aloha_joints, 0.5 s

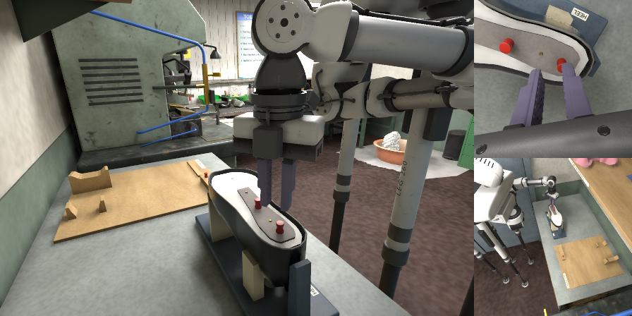R joints -117 99 74 119 -105 -99 -63, 464 339 187, 0 0 -100, -86 51 0, 20. Torso joints 659. Base. Camera 527 656 366, -3 -94 -34, -100 4 -3
[-2.043, 1.722, 1.296, 2.072, -1.840, -1.734, -1.108, 0.18, 0.659, 0.000, 0.000, 0.000]

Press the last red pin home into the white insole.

[-1.894, 1.819, 1.231, 2.231, -1.980, -1.672, -1.335, 0.25, 0.660, 0.000, 0.000, 0.000]
